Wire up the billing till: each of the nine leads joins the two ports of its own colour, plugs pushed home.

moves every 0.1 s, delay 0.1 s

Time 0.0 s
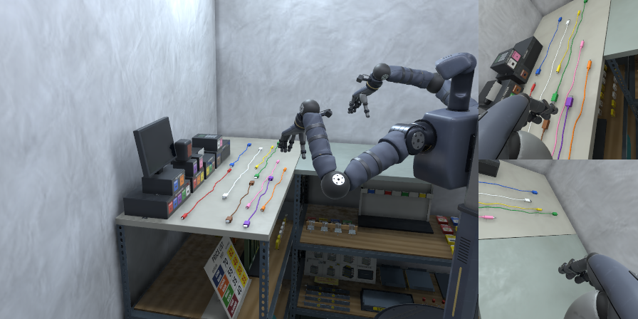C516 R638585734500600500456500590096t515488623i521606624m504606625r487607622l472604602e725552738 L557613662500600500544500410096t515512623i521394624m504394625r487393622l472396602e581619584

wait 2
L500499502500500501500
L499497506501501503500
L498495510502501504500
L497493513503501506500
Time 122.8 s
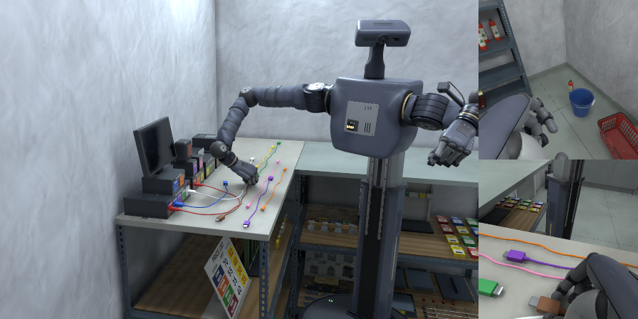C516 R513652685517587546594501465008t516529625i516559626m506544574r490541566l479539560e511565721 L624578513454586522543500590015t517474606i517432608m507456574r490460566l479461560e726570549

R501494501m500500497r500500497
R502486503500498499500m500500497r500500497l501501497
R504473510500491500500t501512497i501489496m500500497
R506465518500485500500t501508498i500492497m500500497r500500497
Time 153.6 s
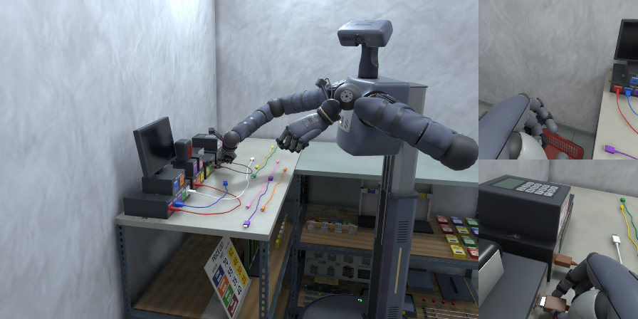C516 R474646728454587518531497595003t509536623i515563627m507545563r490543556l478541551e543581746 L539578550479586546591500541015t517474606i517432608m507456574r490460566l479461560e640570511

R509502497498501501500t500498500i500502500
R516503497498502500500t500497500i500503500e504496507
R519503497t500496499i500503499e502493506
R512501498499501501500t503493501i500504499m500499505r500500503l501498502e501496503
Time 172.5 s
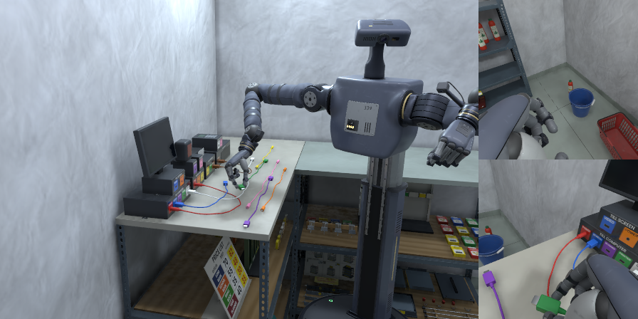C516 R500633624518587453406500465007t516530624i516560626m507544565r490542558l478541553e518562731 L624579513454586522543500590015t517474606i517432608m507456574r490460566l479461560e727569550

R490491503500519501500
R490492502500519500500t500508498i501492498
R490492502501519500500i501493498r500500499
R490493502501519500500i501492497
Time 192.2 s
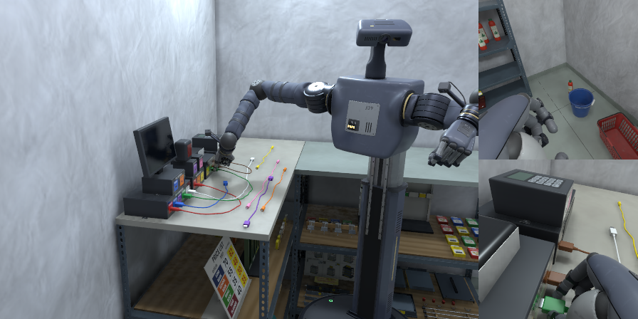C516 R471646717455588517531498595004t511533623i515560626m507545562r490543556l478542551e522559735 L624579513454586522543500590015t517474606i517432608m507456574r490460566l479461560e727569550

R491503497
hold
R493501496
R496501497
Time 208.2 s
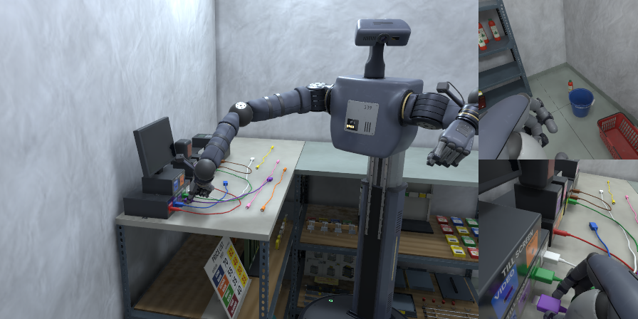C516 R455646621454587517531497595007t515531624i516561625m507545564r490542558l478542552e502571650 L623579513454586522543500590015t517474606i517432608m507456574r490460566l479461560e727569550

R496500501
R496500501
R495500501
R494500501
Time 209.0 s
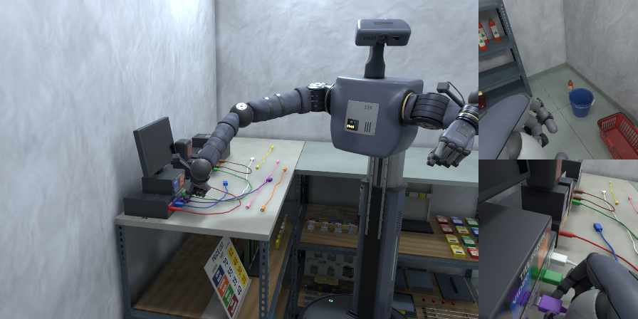C516 R451646622454587517531497595007t515531624i515561625m507545564r490542558l478542552e502572649 L624579513454586522543500590015t517474606i517432608m507456574r490460566l479461560e727569550

Rt502505499i500495499
Rt503507498i501494498
Rt502508498i501492498m500500499r500501499l500500499
Rt503510497i502489497
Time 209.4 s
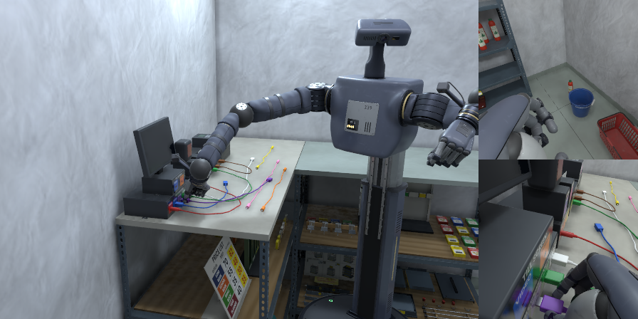C516 R451646622454587517531497595006t515532624i515562625m507545564r490542558l478542552e502572649 L624579513454586522543500590015t517474606i517432608m507456574r490460566l479461560e727569550

Rt503511496i502488496r500501498
Rt503513496i502487496m500500499
hold
R497500501
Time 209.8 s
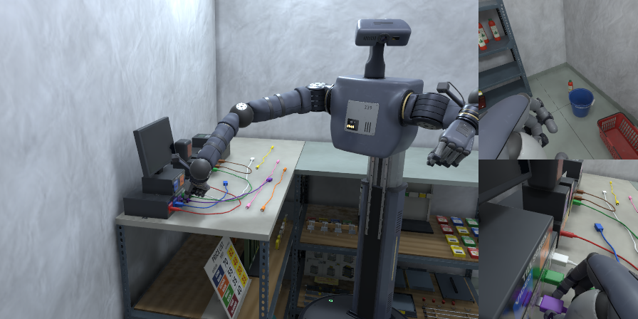C516 R451646622454587517531497595006t516532624i515561625m507545563r490543556l478542551e502572649 L624579513454586522543500590015t517474606i517432608m507456574r490460566l479461560e727569550

hold
hold
hold
R497501501t503515495i503484494
R497501500t504525490i505474489m500500501
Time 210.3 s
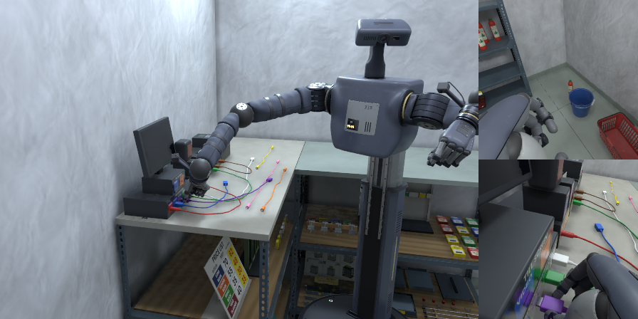C516 R450646622454587517531497595006t515532624i515561625m507545563r490543556l478542551e502572648 L624579513454586522543500590015t517474606i517432608m507456574r490460566l479461560e727569550

R497501501t505530487i506470485
R497501503t505530487i506469485m500501500
R496501502t505530487m500500499
R493501501
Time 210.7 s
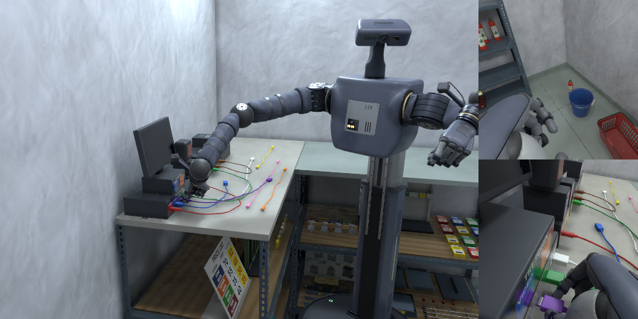C516 R450646622454587517531497595005t515533624i516561625m507545564r490543556l478542551e502572648 L624579513454586522543500590015t517474606i517432608m507456574r490460566l479461560e727569550

R491501501
R490502501
R488503501
R487503501
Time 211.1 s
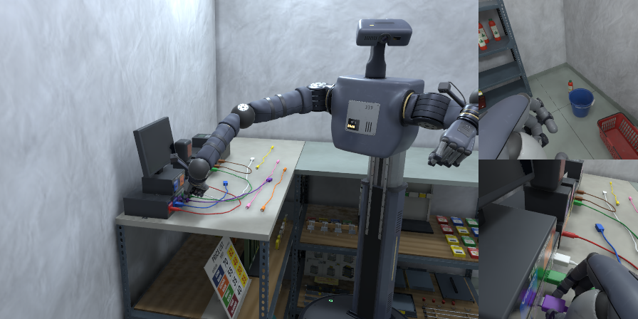C516 R449646622455587517531497595004t514534623i515562625m507545563r490543556l478542551e503573647 L624579513454586522543500590015t517474606i517432608m507456574r490460566l479461560e727569550

R489503501
R491503500
R494501499
hold
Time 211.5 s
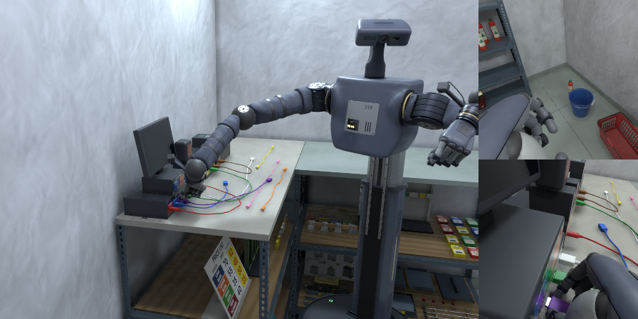C516 R447647622455587518531497595004t514535623i515562625m507545563r490543556l478542551e504574645 L624578513454586522543500590015t517474606i517432608m507456574r490460566l479461560e727569550

R497501499
R500500500 L498500500
R501500501
R500500500i507467484l500500499
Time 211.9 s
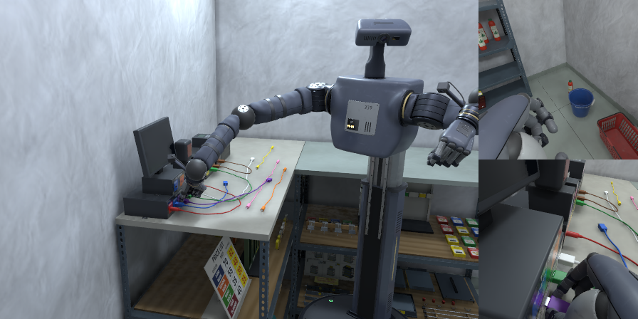C516 R447647622454587517531497595004t515535623i516562625m507545562r490543556l478542551e503573647 L624579513454586522543500590015t517474606i517432608m507456574r490460566l479461560e727569550

R499500500
Rt505525489i506470486
Rt504521492i504476490 L499500500
Rt501507498i501491498
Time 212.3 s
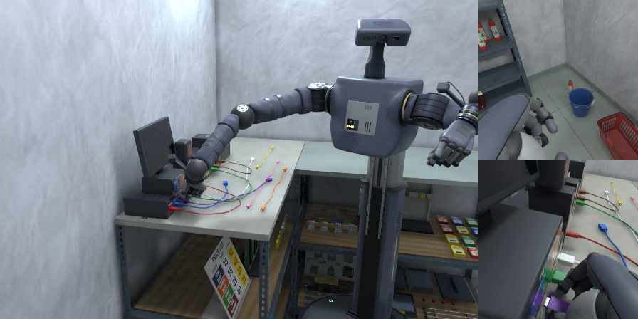C516 R447647622454587517531497595004t516534623i515562625m507545562r490543556l478542550e503573647 L624579513454586522543500590015t517474606i517432608m507456574r490460566l479461560e727569550

Rt500499500i500501500
Rt500498500i500502500
Rt500497500i500503500
Rt500496500i500503500
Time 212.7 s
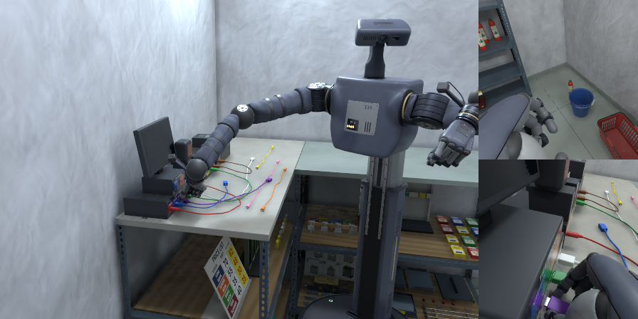C516 R447647622454587517531497595008t515532624i515565626m507545562r490543556l478541550e503573647 L624579513454586522543500590015t517474606i517432608m507456574r490460566l479461560e727569550

hold
Rt500497500m500499502r500499502l500500501
R502500500m500499506r500498504l501499503
R508501499499501500500r500499503l501497504
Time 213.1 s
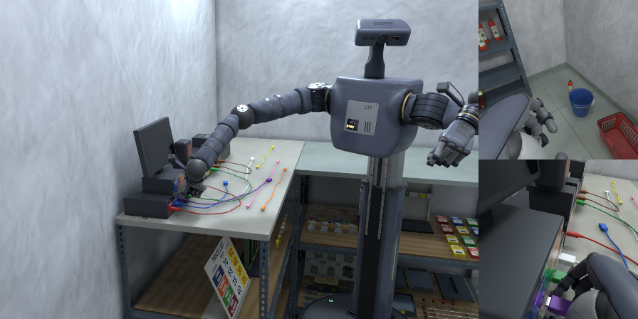C516 R447647622454587517531497595012t515529624i515567626m507545563r490543556l478541551e503573647 L623579513454586522543500590015t517474606i517432608m507456574r490460566l479461560e727569550

R513501498499502501500t500499501m500500505r500499506l501498506
R517502497499502501500r500499505
R518503496499502501500m500500502
R512503498m500500502r500500502l501500502
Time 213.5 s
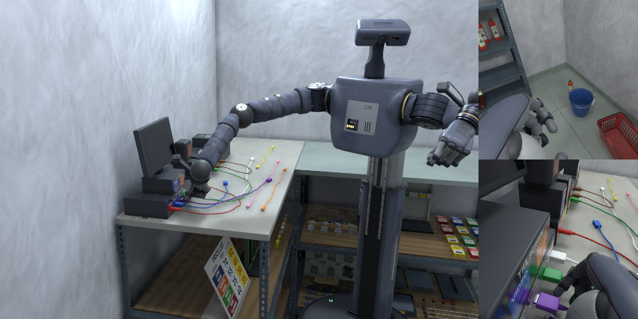C516 R453648621453587517533499594013t515527624i515567626m507544569r490541563l478539557e502573649 L623579513454586522543500590015t517474606i517432608m507456574r490460566l479461560e727569550

Rr500500502
R500500500m499500502l500500502
Rm499500502l500500501
R500500500m500500502r500500501
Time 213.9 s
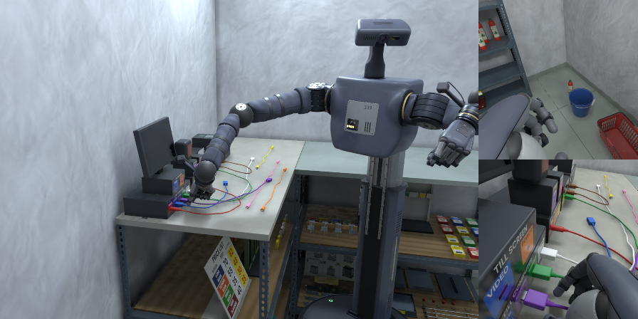C516 R455648621453587517534500594013t515527625i515567626m507543571r490541565l479539559e502573649 L623579513454586522543500590015t517474606i517432608m507456574r490460566l479461560e727569550

Rm500500502
Rt500506500i500493500m500500502
hold
Ri500493500
Rt500505500i501493500
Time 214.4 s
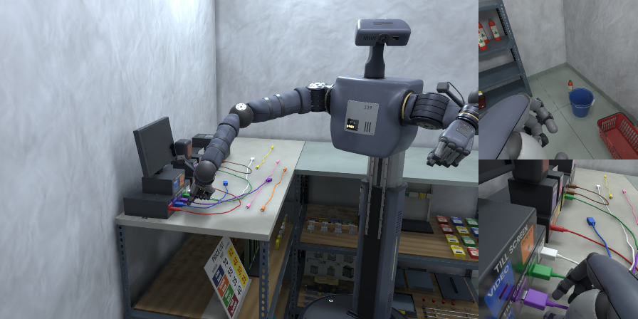C516 R455648621453587517534500594006t515532625i515562626m506543574r490541566l479539559e502573649 L623579513454586522543500590015t517474606i517432608m507456574r490460566l479461560e727569550

Rt500505500i501493500
Rt500505500i501493500
Rt500505500i501493499
Rt500506500i500497499
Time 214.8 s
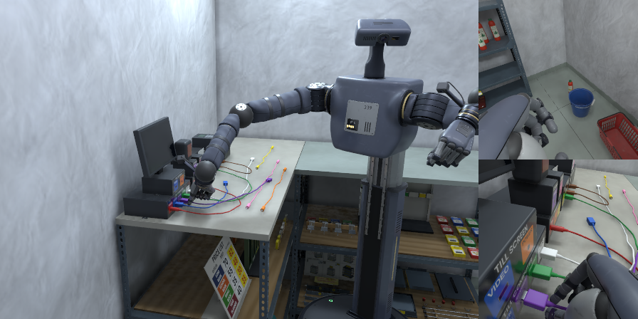C516 R455648621453587517534500594000t515537625i516555627m506543574r490541566l479539559e502573649 L624579513454586522543500590015t517474606i517432608m507456574r490460566l479461560e727569550

Rt501510497i502488496m500500499r500500499
Rt502520492i504478491m500500497r500500497l501500498
Rt503526488i506470487
Rm500500497r500500497l501500497
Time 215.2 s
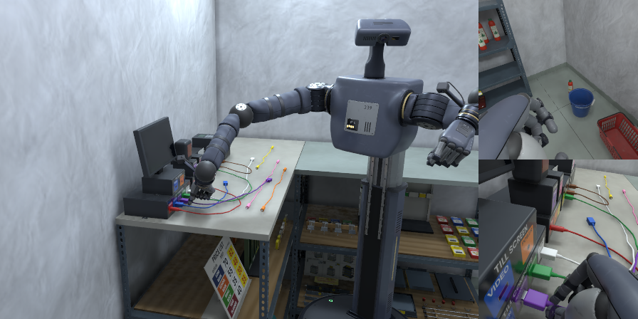C516 R455648621453587517534500594000t515538625i516554626m506543572r490541564l479539558e502573649 L623579513454586522543500590015t517474606i517432608m507456574r490460566l479461560e727569550

R499499500m500500497r500500497
R498497499m500500497l501500497
R496496499m500500497r500500497
R493497501
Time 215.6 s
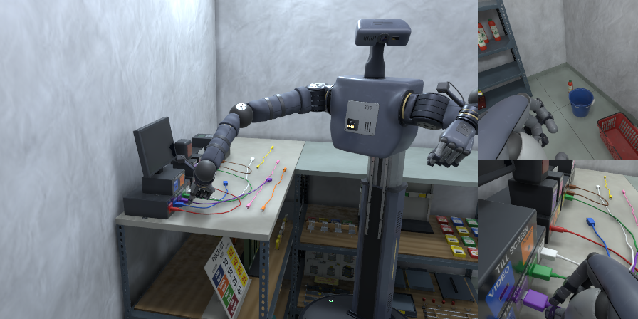C516 R455647620453587517533500594000t515537625i516552626m506543569r490540561l479539555e502572649 L624579513454586522543500590015t517474606i517432608m507456574r490460566l479461560e727569550

R491499502m500500497r500501497l500500498
R488499503
R487500504m500500497r500501497l500501498
R485501504
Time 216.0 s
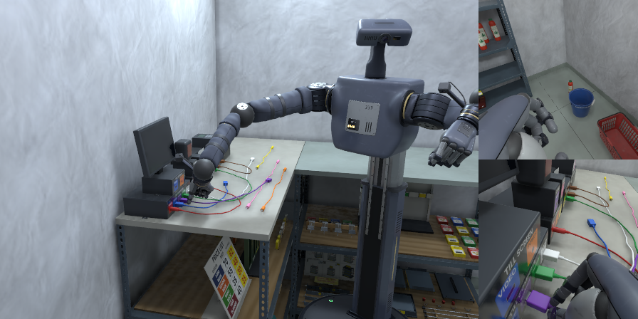C516 R454646620454587517534499594000t511537625i516552626m506543566r490541558l479539553e502572648 L624579513454586522543500590015t517474606i517432608m507456574r490460566l479461560e727569550

R483502505
R481503507m500501499r499501499l500501499
R481503508
R481503508
